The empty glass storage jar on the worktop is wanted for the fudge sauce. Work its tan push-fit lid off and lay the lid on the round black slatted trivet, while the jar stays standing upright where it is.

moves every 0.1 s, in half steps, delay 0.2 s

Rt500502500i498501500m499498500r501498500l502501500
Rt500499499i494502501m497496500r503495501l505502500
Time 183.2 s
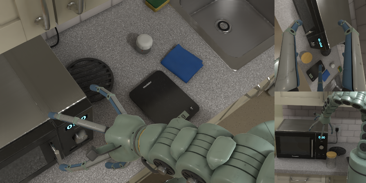C563 R491691316448577536553496585182t500400692i595469692m559581692r441581692l405469692e570604262

Rt500514504i480506505m497496500r512483505
Rt500515505i480507505m496495501r512483505l506502501
Rt500514504i482506504m496494501r512483504l507502501
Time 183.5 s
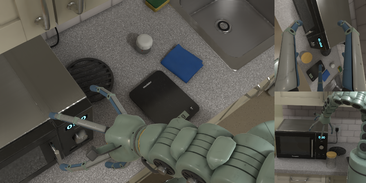C563 R491691316448577536553496585182t500401691i591471692m556578692r444577692l409470692e570604262

Rt500507502i488504501m496494501r513483503l507502501
Rt500505500i492503500m496495500r513483502l506502500
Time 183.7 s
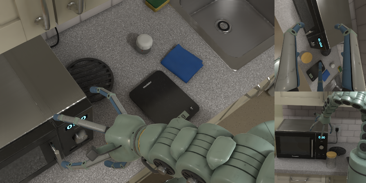C563 R492691316448577536553496585160t500414696i575476696m554575692r453564696l412471692e570604262

Rt500505500i493502499m496495500r512483501l506502500
Rt500505500i493502499m496495500r512483500l506502500
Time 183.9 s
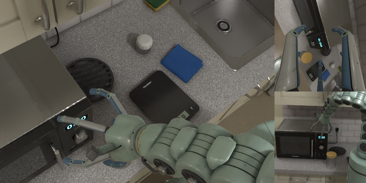C563 R492691316448577536553496585146t500418697i568478697m552571693r461554698l417473693e570604262

Rt500507500i493502499m496495500r512483499l506502500
Rt500507500i493502499m496495500r512483498l506502500
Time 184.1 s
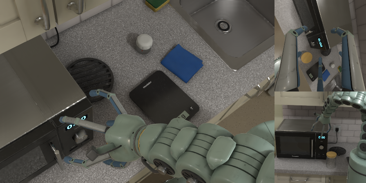C563 R492691316448577536553496585131t500421696i564479696m549567693r469543699l421474693e570604262

Rt500507499i493502498m496495499r512483496l506502499
Rt500507499i494502498m496495499r512484496l506502499
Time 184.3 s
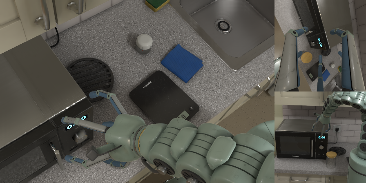C563 R492691316448577536553496585117t500426696i559481696m547564693r476532698l424475693e570604262

Rt500508499i494502498r512484495
R503502502t500510499i494502498r511484494
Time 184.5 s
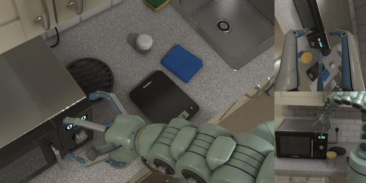C563 R492691316448577536553496585102t500430696i554482694m544561692r484522696l429477692e570604262

R511508509496496500500t500511498i494502498r511485493
R520516517491492499500t500510498r511485492
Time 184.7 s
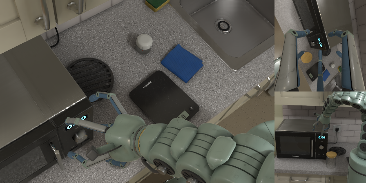C563 R492691316448577536553496585088t500436695i551483693m542558692r492512693l431478692e570604263

R529522525487488499500t500510497r511485491
R533528526486486500500r510486490
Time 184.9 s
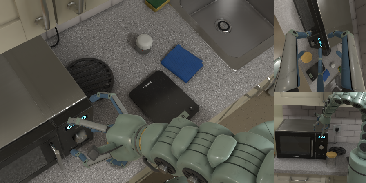C563 R493693317447578534551498586075t500444694i547485692m542558692r499502688l431478692e570600269

R536532525484486499500r510486490
R533532526484486499500r509487489
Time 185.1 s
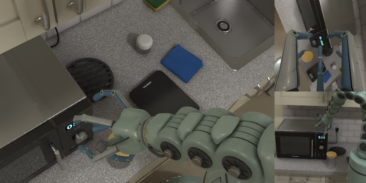C563 R496695320446580527547502588076t500450692i546485692m542558692r506492682l431478692e571595283

R531530526484484499500r509488488
R529528525483484497500r506492490
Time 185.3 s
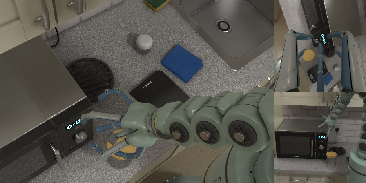C563 R501700322445582517541509591083t500452691i546485692m542558692r513482674l431478692e573593299

R526526523483486497500r504495492e518514592
R522524518485488498500r503497493e512516567
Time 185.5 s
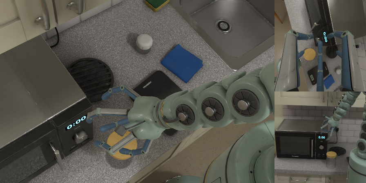C563 R503702324444582511537513592088t500452691i546485692m542558692r517476668l431478692e577594313

R518524516486486500500r502497493e511518561
R520528517487484501500r502498493e514526572
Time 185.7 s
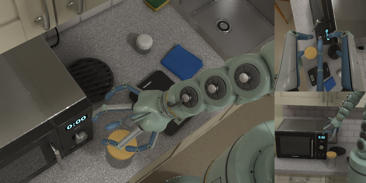C563 R506705325445584504534517593090t500452691i546485692m542558692r519473663l431478692e578596320

R525542520484482499500r502498493e516540595
R529552521477478500500r501498493
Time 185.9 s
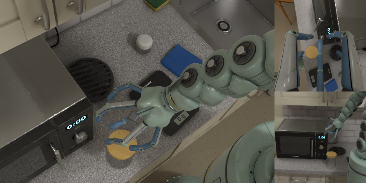C563 R508707327444583497529523593092t500452691i546485692m542558692r521471659l431478692e580598327

R530562524474476500500r501498493
R524568518475476498500r501499493
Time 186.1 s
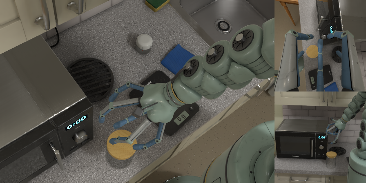C563 R510712328445583488522529593093t500452691i546485692m542558692r522470654l431478692e582604338

R513574510475476498500r501499493
R503576502475476498500r501499493
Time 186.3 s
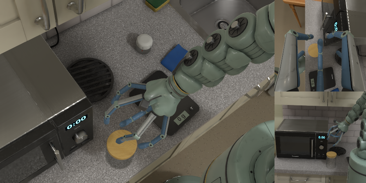C563 R513718329446581475514538592094t500452691i546485692m542558692r523469649l431478692e582611350

R495568497479482499500r501499493
R494554491485486498500r501499493
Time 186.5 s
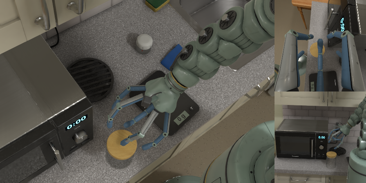C563 R515726329450578463506546589094t500452691i546485692m542558692r523468645l431478692e579621360

R495528492r500499493
R497510498497498501500r500500493
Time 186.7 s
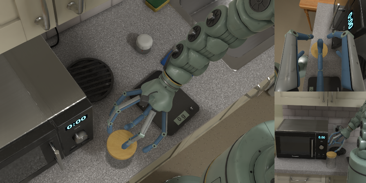C563 R514732328452575454501552585095t500452691i546485692m542558692r524468640l431478692e575628365

Rr500500494
Rr500500494
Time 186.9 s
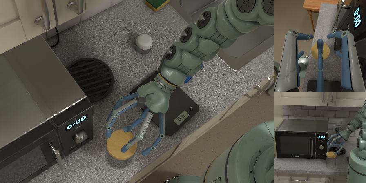C563 R514735328454575452499554584095t500452691i546485692m542558692r524467635l431478692e574630366

Rr500500493
R499510497r500500493
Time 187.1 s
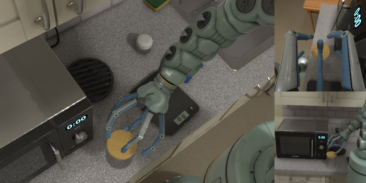C563 R514735328454574451499554584095t500452691i546485692m542558692r524467631l431478692e574630366

R496526495r500500494
R494540494r500501494
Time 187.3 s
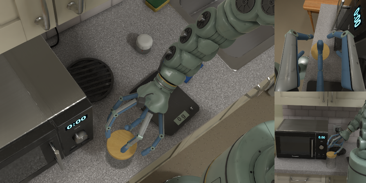C563 R514735328454574452499554584095t500452691i546485692m542558692r524467627l431478692e574630366

R494548494r499501494
R496544495r499501494
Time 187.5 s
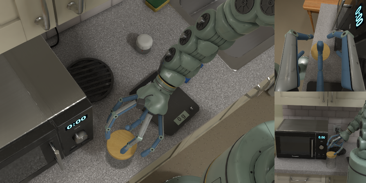C563 R513738327454574451499555584095t500452691i546485692m542558692r524467623l431478692e574635367

R498536496
R500524500
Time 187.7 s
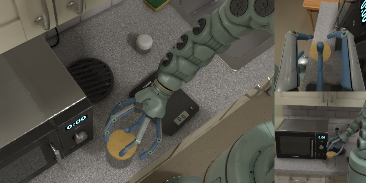C563 R513743326454574451499555584094t500452691i546485692m542558692r523468619l431478692e574640369

hold
hold
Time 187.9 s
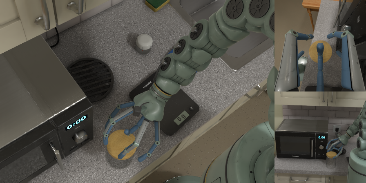C563 R512747326454574451499555584094t500452691i546485692m542558692r523468616l431478692e574643370

hold
hold
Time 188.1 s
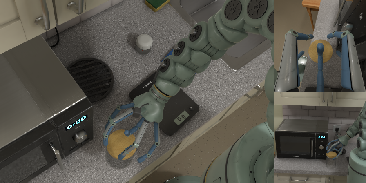C563 R513747326454574451499555584094t500452691i546485692m542558692r523468616l431478692e574643370

Rm491487500l515505500
Rm488483501l519506501
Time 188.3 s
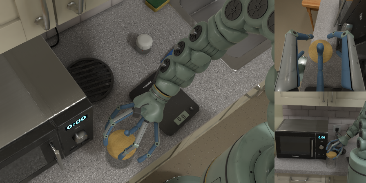C563 R513747326454574451499554584094t500452691i546485692m542558692r523468616l431478692e574643369

Rm488484500l519506500
Rm488484499l519506499
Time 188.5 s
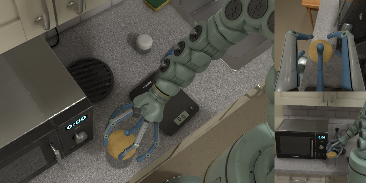C563 R512747326454574452499554584085t500452691i546485692m535548692r523468616l443482692e574643369

Rm488484498l519506498
Rm488484498l519506498
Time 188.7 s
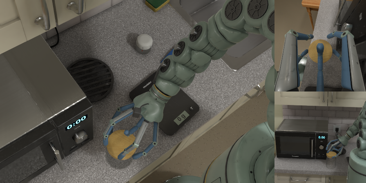C563 R512747326454574452499554584081t500452691i546485692m531543692r523468616l450484692e574643369

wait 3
R500478500
R500460500
